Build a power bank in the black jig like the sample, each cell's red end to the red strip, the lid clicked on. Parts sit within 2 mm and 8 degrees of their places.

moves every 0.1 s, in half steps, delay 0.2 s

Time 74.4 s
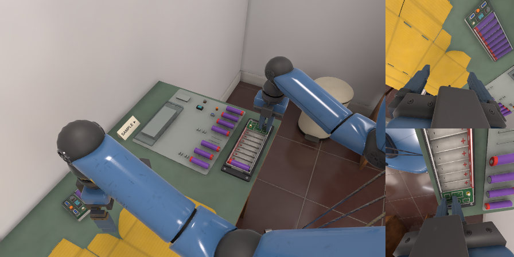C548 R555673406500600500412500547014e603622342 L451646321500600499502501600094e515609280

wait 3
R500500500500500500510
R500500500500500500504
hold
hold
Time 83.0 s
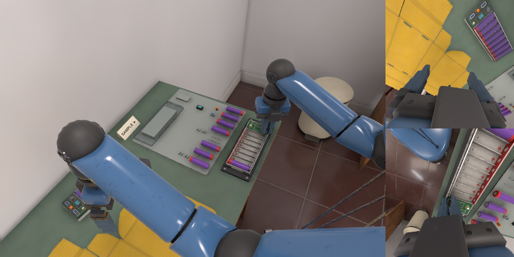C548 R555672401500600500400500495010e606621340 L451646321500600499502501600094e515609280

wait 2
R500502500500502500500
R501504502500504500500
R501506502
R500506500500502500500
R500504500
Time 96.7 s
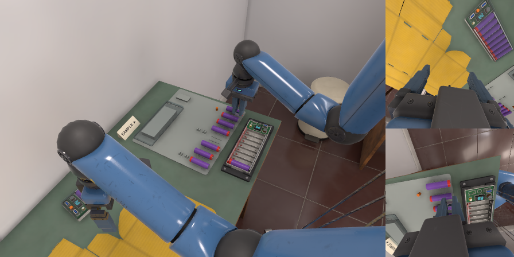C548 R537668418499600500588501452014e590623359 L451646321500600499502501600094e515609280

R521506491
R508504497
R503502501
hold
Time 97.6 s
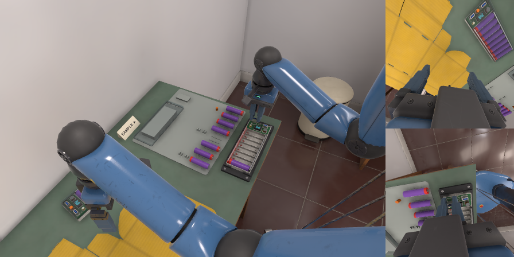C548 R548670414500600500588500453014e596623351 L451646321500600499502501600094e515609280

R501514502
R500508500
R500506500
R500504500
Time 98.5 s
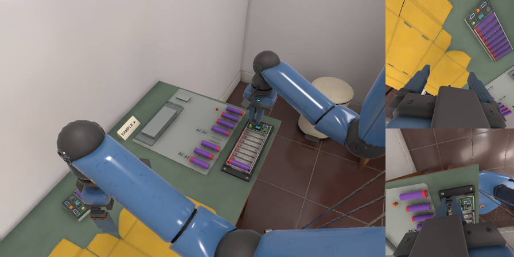C548 R548674414500600500588500453014e596623351 L451646321500600499502501600094e515609280

hold
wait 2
R502500499
R502494499
R500480500
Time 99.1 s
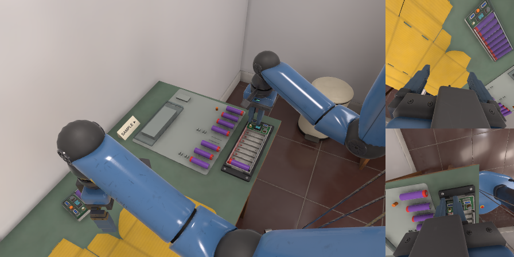C548 R548674414500600500588500453018e596623351 L451646321500600499502501600094e515609280

R495476503500496500500
R487480509500488500500
R467486522500468500497
R436492541500440500500
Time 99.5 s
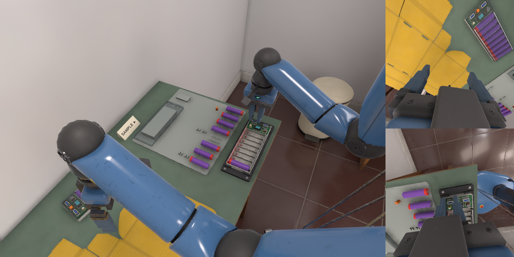C548 R548671414500600500589500454018e596623352 L451646321500600499502501600094e515609280

R412498556500420500500
R401504564500408500500
R406508558500414500500
R424510548501430502500
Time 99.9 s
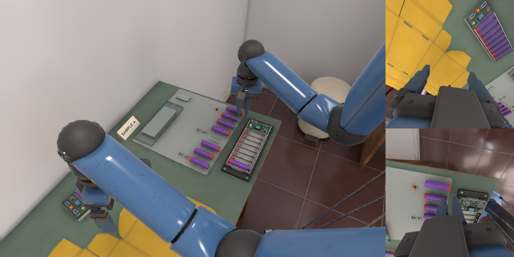C548 R535669423500600500600500493015e586622363 L451646321500600499502501600094e515609280

R447510533501450502500
R473508518501472502500
R490506507501488502500
hold
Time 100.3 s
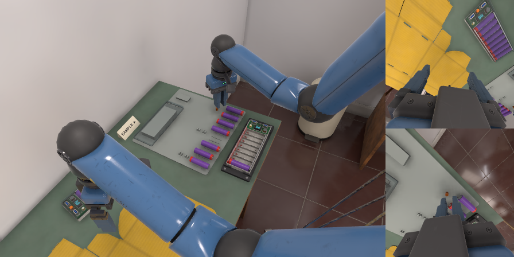C548 R518672433500600500589500546015e573618376 L450646321500600499502501600094e515609280

R500500500
hold
hold
R500510500
R500520500
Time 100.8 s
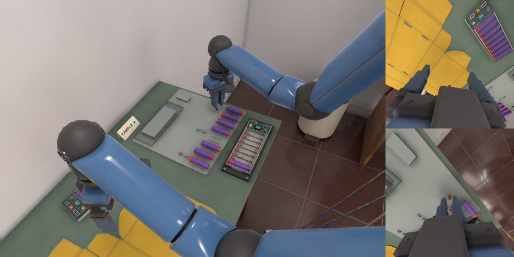C548 R516672434500600500586500551015e572617377 L451646321500600499502501600094e515609280

R500518500
R500510500
R500504500
R502502499
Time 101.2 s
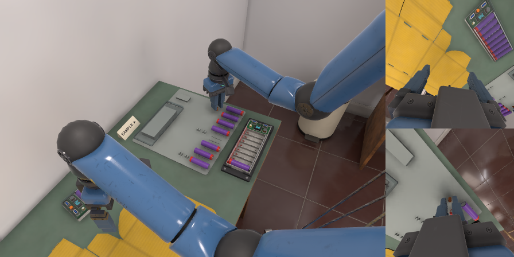C548 R516676434500600500586500551015e572617377 L451646321500600499502501600094e515609280

hold
R500500500500500500491
hold
hold
hold
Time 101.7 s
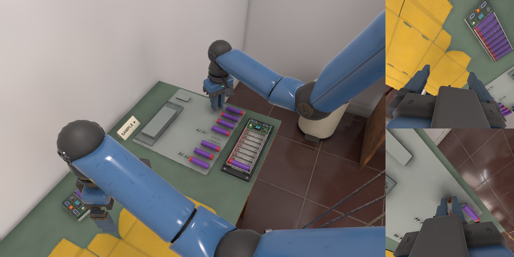C548 R516676434500600500586500551015e572617377 L451646321500600499502501600094e515609280

hold
hold
R502498499500500500497
R502492499
R500484500
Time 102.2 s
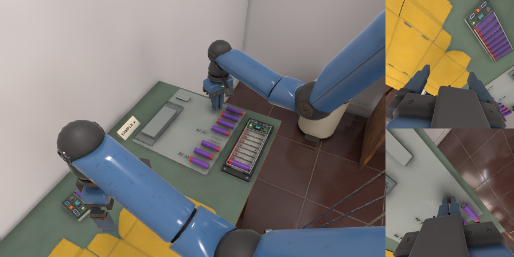C548 R516676434500600500586500551008e572617377 L451646321500600499502501600094e515609280

R500472500
R502466499
R508470494
R517476489
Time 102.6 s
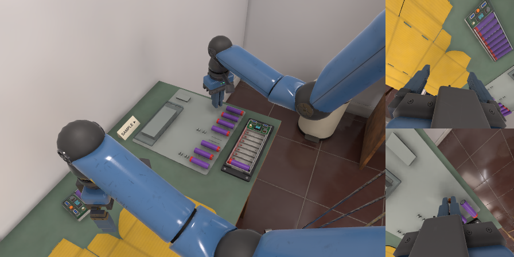C548 R516672434500600500586500551008e572617377 L451646321500600499502501600094e515609280

R539484472
R562490456
R580494447
R586498442
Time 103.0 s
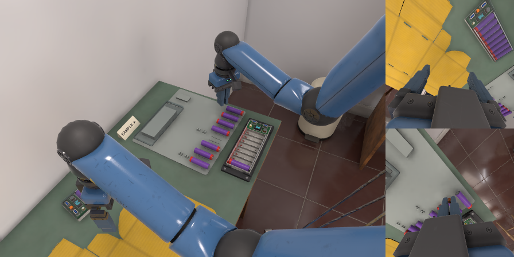C548 R523667430500600500586500551008e576619374 L450646321500600499502501600094e515609280

R585502440
R580506444
R568508454
R553508464
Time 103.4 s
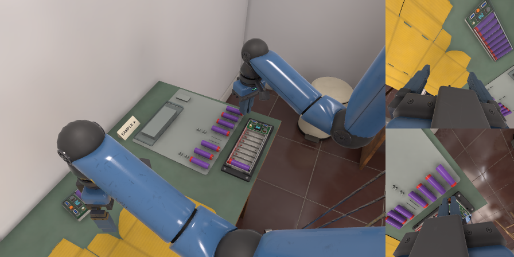C548 R541667417499600500586500551008e590623359 L451646321500600499502501600094e515609280

R533506478
R517506489
hold
R500502500
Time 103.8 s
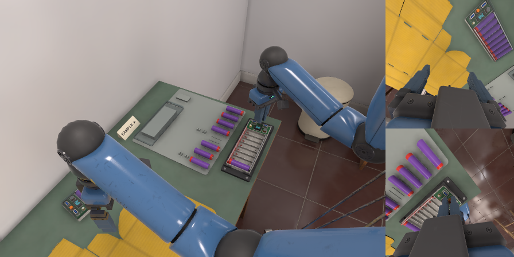C548 R551668410499600500586500551008e599623348 L451646321500600499502501600094e515609280

hold
R500500500
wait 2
R500508500
R500514500
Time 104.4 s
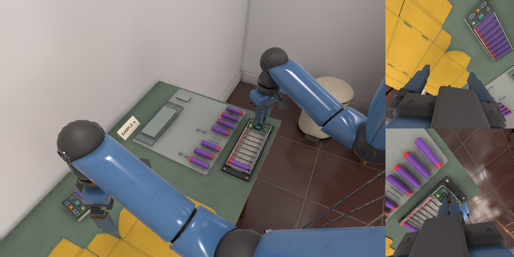C548 R552669410500600500586500551008e599623347 L451646321500600499502501600094e515609280

R500512500
R500508500
R500506500
R500504500
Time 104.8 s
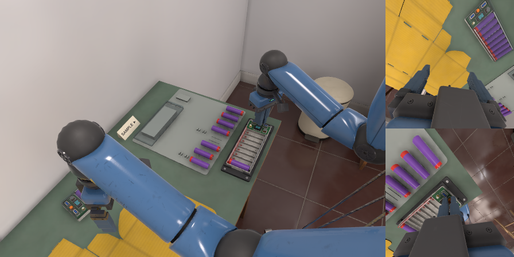C548 R552671410500600500586500551008e599623347 L451646321500600499502501600094e515609280

hold
hold
R501500502
hold
hold
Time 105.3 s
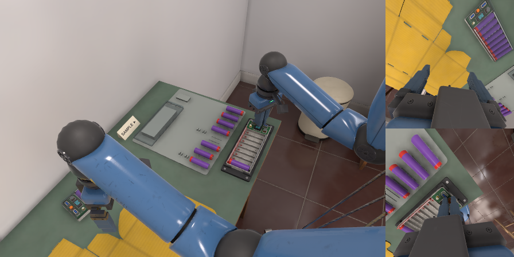C548 R552672410500600500586500551008e600623347 L451646321500600499502501600094e515609280

R500500500
hold
hold
R500500500500500500504
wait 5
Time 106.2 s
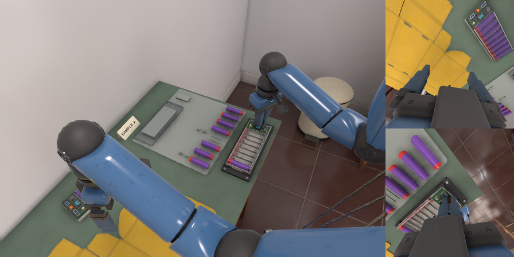C548 R552673410500600500586500551008e599623347 L451646321500600499502501600094e515609280

R502492499
R502480499
R496476498500496500500
R490482492500488500500
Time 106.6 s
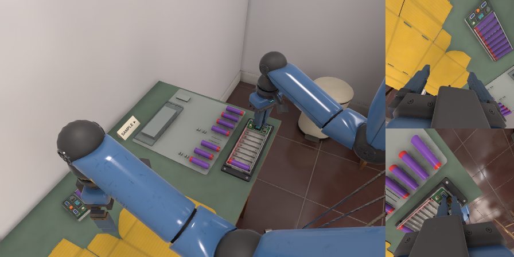C548 R552672410500600500586500551012e599623347 L451646321500600499502501600094e515609280

R475488481500470500540
R451492466499444498540
R432494452500422500540
R421498443500410500540
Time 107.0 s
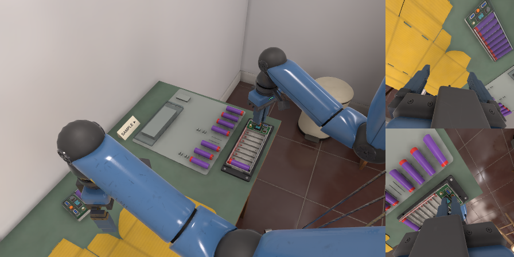C548 R549668408500600500580500560012e599623348 L451646321500600499502501600094e515609280

R417500440500404500540
R417500440498402501538
R417500440498402501500
R416500439498404501500
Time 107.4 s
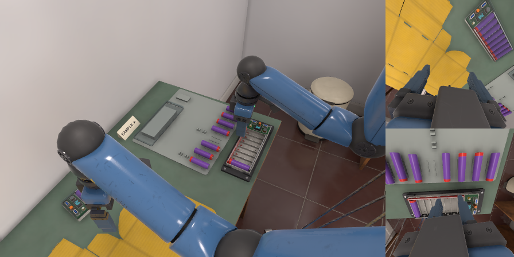C548 R532667397501600501526499596046e597623352 L451646321500600499502501600094e515609280

R417502440498404501500
R418508442500406500500
R427514448500416500500
R441518458498432501500
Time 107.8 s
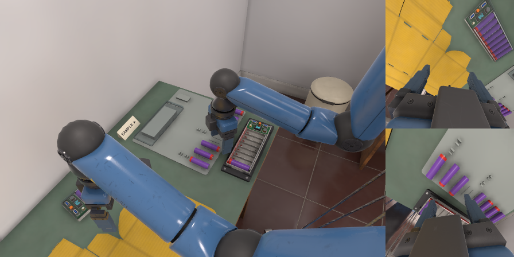C548 R514668383500600500454500589070e588623356 L451646321500600499502501600094e515609280

R458518470498452501500
R477516484498474501500
R491510494498490501500
hold
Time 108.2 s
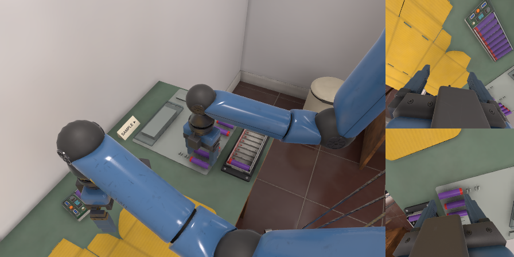C548 R501671374501600500416500554070e578621357 L450646321500600499502501600094e515609280

hold
R502500499500500500500
hold
R500502500
R501508502
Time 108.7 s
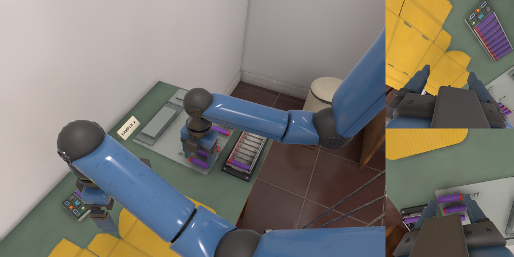C548 R499673373500600500413501549070e577621357 L451646321500600499502501600094e515609280

R501510502501500502500
R500510500
R500506500
R500504500
